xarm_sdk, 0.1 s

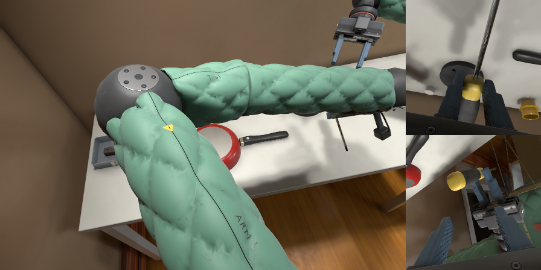R 709 -300 255, -53 70 -49, -80 -61 0, 55. L 621 -222 160, 43 -16 -89, 34 94 0, 25. Base. Camera 371 284 716, 56 -19 -81, -44 -89 -10
right.set_servo_cartesian([709.3, -300.3, 254.9, 179.5, 61.0, -53.2])
right.set_gripper_position(429)
left.set_servo_cartesian([621.3, -221.5, 160.0, -179.8, 27.1, 159.9])
left.set_gripper_position(196)
base.move(0.0, 0.0, 0.0)

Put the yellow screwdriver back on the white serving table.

right.set_servo_cartesian([709.2, -299.9, 254.8, 179.5, 60.9, -53.2])
left.set_servo_cartesian([611.6, -231.8, 141.8, -179.8, 22.8, 177.9])
left.set_gripper_position(2)
